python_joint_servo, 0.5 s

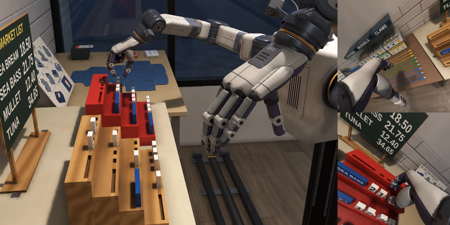R joints 94 87 -79 111 -110 67 -142, 526 -466 200, 13 -2 -99, 97 -20 13, 23, tips 15 28 124, 24 65 126, 7 66 126, -10 39 63, -21 40 57. L joints 122 72 -83 93 -91 93 -159, 511 433 365, 0 0 -100, -100 0 0, 96, tips 15 12 123, 21 -106 124, 4 -106 125, -13 -107 122, -28 -104 102. Torso joints 646. Camera 778 891 620, -28 -88 -39, -95 31 -1
right.servo_j([1.634, 1.526, -1.380, 1.931, -1.928, 1.170, -2.481])
right.gripper.move(0.023)
right.move_thumb(0.015, 0.028, 0.124)
right.move_index(0.024, 0.065, 0.126)
right.move_middle(0.007, 0.066, 0.126)
right.move_ring(-0.010, 0.039, 0.063)
right.move_little(-0.021, 0.040, 0.057)
left.servo_j([2.131, 1.262, -1.441, 1.629, -1.594, 1.622, -2.776])
left.gripper.move(0.096)
left.move_thumb(0.015, 0.012, 0.123)
left.move_index(0.021, -0.106, 0.124)
left.move_middle(0.004, -0.106, 0.125)
left.move_ring(-0.013, -0.107, 0.122)
left.move_little(-0.028, -0.104, 0.102)
torso.move(0.646)

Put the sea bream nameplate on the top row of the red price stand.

right.servo_j([1.654, 1.241, -1.441, 2.144, -2.146, 1.369, -2.004])
right.move_thumb(0.015, 0.027, 0.125)
right.move_ring(-0.010, 0.040, 0.065)
right.move_little(-0.021, 0.040, 0.059)
left.servo_j([2.132, 1.261, -1.440, 1.626, -1.593, 1.623, -2.777])
torso.move(0.645)
